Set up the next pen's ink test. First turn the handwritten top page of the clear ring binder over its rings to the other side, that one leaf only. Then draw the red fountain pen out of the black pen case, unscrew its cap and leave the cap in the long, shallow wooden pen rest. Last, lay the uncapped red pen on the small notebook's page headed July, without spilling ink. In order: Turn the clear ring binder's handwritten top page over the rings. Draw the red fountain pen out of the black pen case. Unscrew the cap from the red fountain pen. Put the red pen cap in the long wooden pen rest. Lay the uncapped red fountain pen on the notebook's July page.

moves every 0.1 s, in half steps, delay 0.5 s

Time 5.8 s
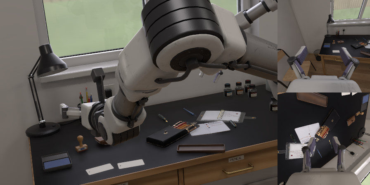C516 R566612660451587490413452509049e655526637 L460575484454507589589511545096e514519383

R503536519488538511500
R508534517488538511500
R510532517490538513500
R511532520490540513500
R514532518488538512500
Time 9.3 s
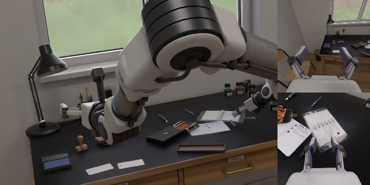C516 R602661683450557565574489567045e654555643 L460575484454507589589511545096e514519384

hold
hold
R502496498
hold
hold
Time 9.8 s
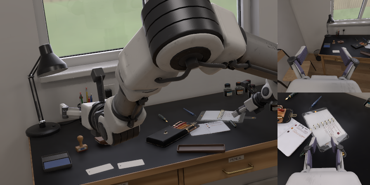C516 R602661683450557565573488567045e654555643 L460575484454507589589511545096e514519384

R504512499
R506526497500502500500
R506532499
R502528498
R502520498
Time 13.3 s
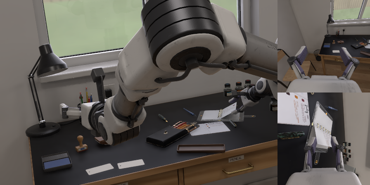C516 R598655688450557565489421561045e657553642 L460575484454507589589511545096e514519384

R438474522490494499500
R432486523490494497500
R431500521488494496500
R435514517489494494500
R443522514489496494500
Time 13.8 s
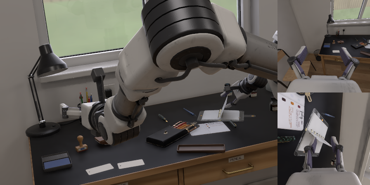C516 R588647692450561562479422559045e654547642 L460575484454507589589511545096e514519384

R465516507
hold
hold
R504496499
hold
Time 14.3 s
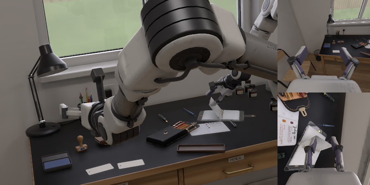C516 R572648698449568553473429565045e628543642 L460575484454507589589511545096e514519383

hold
R483496490491494489496
R466492483481490477492
R455492478476486468500
R455496478479488465496
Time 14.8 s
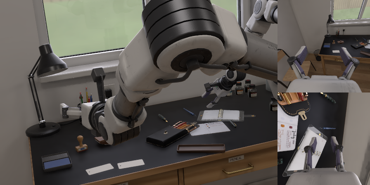C516 R570649698449569552473430566045e625543642 L460575483454507589589511545096e515520383

R459500478481488465500
R463504479483490465496
R465510479485492466500
R465514479487492466496
R463520479487492464500
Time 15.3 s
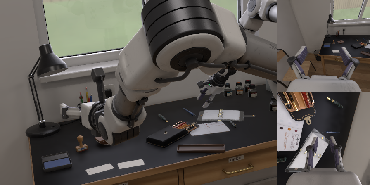C516 R562649695460583539456446571033e615540639 L460575484454507589589511545096e514519383

R463526477487492464495
R459534476489494464500
R461538476490494468500
R472528482493494479500
hold
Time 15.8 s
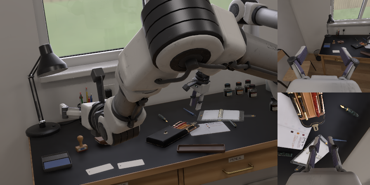C516 R553652690484596524438471573025e595544633 L460575484454507589589511545096e515520383

hold
hold
hold
R502498498
R502502498
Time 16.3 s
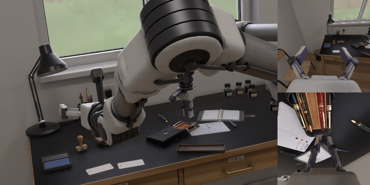C516 R545659686505598517430492571020e582560626 L459575484454507589589511545096e515520383

R500518500500496500500
R500534500500494500500
R498536498500494500500
R499526496
R495512493
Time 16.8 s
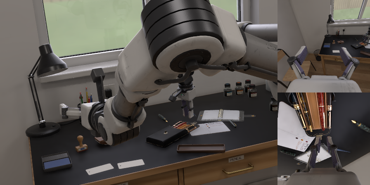C516 R545659686505598517430491571020e582560626 L460575483454507589589511545096e515520383

R493504489
R493498489
R495498489
hold
hold
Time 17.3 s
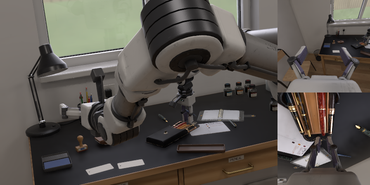C516 R544666686505598517428492569020e581569624 L460575484454507589589511545096e515520383

hold
R502498498500500500480
hold
hold
hold
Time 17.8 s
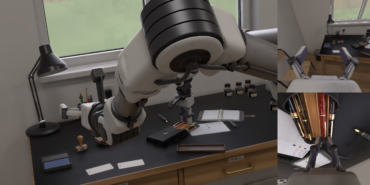C516 R542666684504598517428491569020e580568623 L460575483454507589589511545096e515520383

hold
hold
hold
hold
R505498497
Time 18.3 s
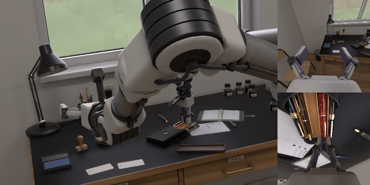C516 R542667684504598517428491569009e580568623 L460575483454507589589511545096e515520383

hold
hold
R504498499
hold
hold
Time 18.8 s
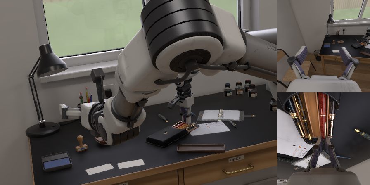C516 R542667684504598517428491569009e580568623 L460575483454507589589511545096e515520383

R510496503 L502498498480504542500
R515496510502500500500 L502498498458506583500
R522494519503500505500 L502498498445508605500
R529494524507500507500 L504496499445508607500
R534494529509500509500 L504496499445508609500
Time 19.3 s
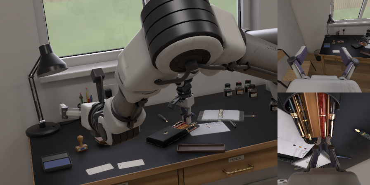C516 R542667684504598517428491569009e580568623 L460575483454507589589511545096e515520383

R536494529509500509500 L504498499444508609500
R534492529509500509500 L502498498445508609500
R531490526509500509500 L502498498445510609500
R522480519 L502498498445510609500
R515468510 L504502503448508602495
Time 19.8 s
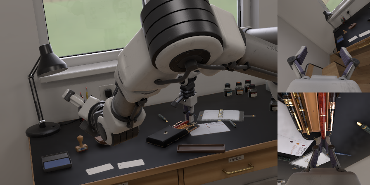C516 R548666689501598521428486568009e584565627 L460575483454507589549585519096e515520383

R501438492498498498500 L508524531461512575500
R489414474494494497500 L515548567475516549493
R474408456492492497500 L520564592484520530500
R464418439489490494500 L523568598486522526495
R458430424489490494500 L523564594488522527500
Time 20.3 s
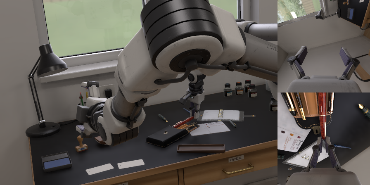C516 R553663695495596526429478567009e589559630 L460575484455507589462589474093e514519384

R453438413489488494500 L524562590490524529496
R448450406490490497500 L524562588492524529500
R447458402490490497500 L522562588492524531495
R445468402490492497500 L520558586492522531500
R445472402490492497500 L519554581494524531496
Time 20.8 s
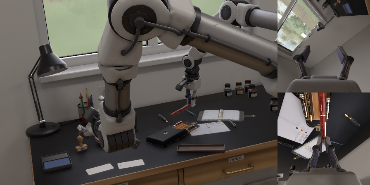C516 R547644684496598521424484563009e589538628 L463589504468509594431566470081e498513424

R445476402490492497500 L520550575494524531500
R443478399490492499500 L520548573496524532495
R443482399490492499500 L519542569498522532500
R443486399492492499500 L517540567498522532496
R441490399492492499500 L518536563498524532500
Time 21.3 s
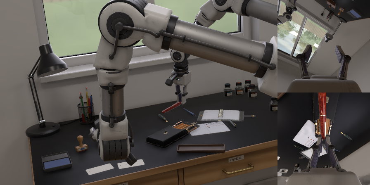C516 R534634662498599514419490558009e581526618 L469604526486509599412544483068e494523459

R441494399492492499500 L518534561500524532495
R441496399490492499500 L516532557502524533500
R441498399490490499500 L515530555504524533495
R443500399490490499500 L514524548504522531500
R447502404490492501500 L516522547506522531496
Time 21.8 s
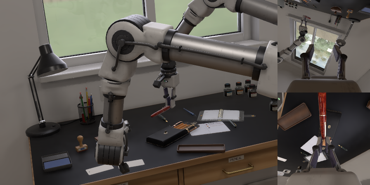C516 R519630638499600508415495553009e569521603 L473616545504511599402518502059e496536478

R465502435 L514518544506522531500
R486500470496498501500 L515516540508524531495
R499500494 L515512538508524531500
L517510537510524532496
L516508532512522530500
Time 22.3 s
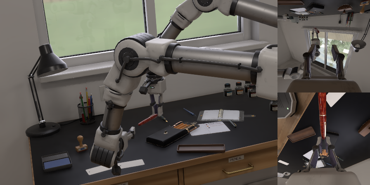C516 R505630615500600502411499546009e558523587 L478623559523511597403491524045e499548487

L515506526512522528500
L510502516507514519500
L505498505
hold
hold
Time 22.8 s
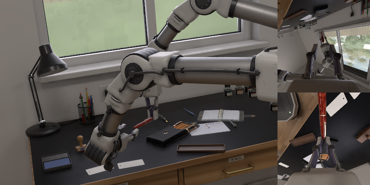C516 R503631611500600500411500546009e557523585 L482627569540512591416465541036e501558492

hold
hold
hold
L503496496
hold
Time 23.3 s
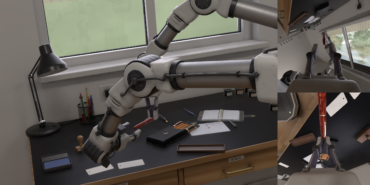C516 R503631611500600500411500546009e557523585 L483628571544512589422456545036e502561493

hold
hold
L513502522502504502497
L522508547504508503494
L532510563
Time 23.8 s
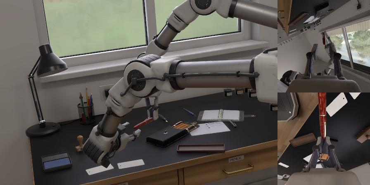C516 R503631611500600500411500546009e557523585 L483628571544512589422456545036e502561493

L534508561502502502496
L532502549
L524502534
L512500518
L505498505
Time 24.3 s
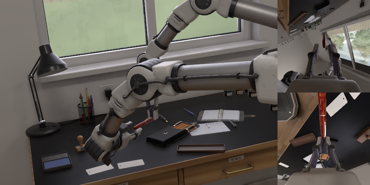C516 R503631611500600500411500546009e557523585 L486629578548511587424455547030e505567497

hold
L505498497500500500474
hold
hold
hold
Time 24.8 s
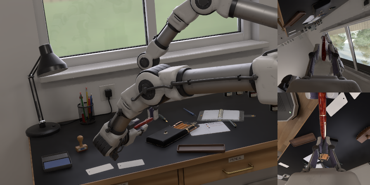C516 R503631611500600500411500546009e557523585 L490630586547512587425454547026e509570501

hold
hold
hold
hold
L503496496
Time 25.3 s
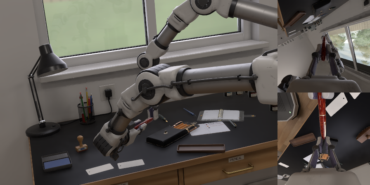C516 R503631611500600500411500546009e557523585 L490630586547512587425454547012e509570501

hold
hold
R502498498500500500521
hold
hold
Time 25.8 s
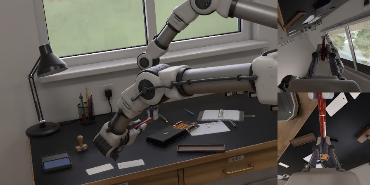C516 R503631611500600500411500546009e557523585 L490630586547512587425454547012e509569501

hold
R503498496498500502500
R499496494485500504500
R497496492472502510500
R495496489464504513500
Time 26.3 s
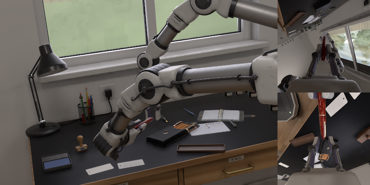C516 R503631611500600500411500546030e557523585 L490630586547512587425454547012e509569501

R497496490462504513500
R496494487462504513500
R496494487462504515500
R496496487462504515500
R496496487462504515500
